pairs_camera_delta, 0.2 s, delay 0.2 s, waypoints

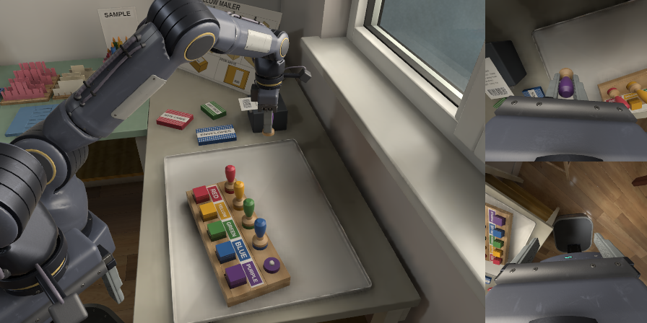R -204 200 452, 2 77 63, -64 50 -59, 110. L 69 -99 1008, 3 77 64, -13 64 -76, 24. Base. Camera 688, -2 -77 -63

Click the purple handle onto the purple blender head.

R: position x=+0 y=+0 z=+0 rotation rx=+0.0 ry=+0.1 rz=-0.1 | L: position x=-1 y=+40 z=-96 rotation rx=-0.3 ry=-2.9 rz=-1.7 grip=-11 | base forward=+0 left=+0 turn_left=+0.0
